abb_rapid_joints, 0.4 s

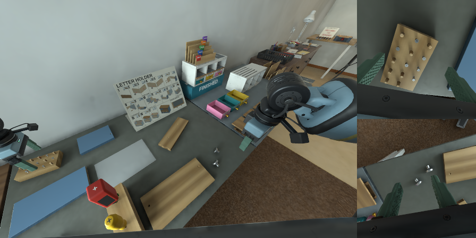R joints 101 59 -69 123 -90 102 31, 412 -266 987, 1 0 -100, -54 84 0, 52. L joints 69 67 -41 64 74 -89 -68, 473 623 850, -1 -3 -100, -85 -53 3, 110. Torso joints 431. Base. Head -3 45. Camera 182 -4 1344, 71 -4 -70, -5 -100 0
T_ROB_R: MoveAbsJ [101.2,58.7,-69.4,123.5,-90.5,101.7,30.7], vmax, fine, tool0;
T_ROB_R: g_MoveTo 52.1;
T_ROB_L: MoveAbsJ [68.6,66.7,-40.7,64.1,74.4,-89.5,-67.8], vmax, fine, tool0;
T_ROB_L: g_MoveTo 110.0;
Set_torso [431.4];
Set_base [0.0,0.0,0.0];
Set_head [-3.0,44.6];

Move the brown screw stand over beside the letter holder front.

T_ROB_L: MoveAbsJ [73.7,62.6,-42.2,51.2,69.7,-87.7,-85.9], vmax, fine, tool0;
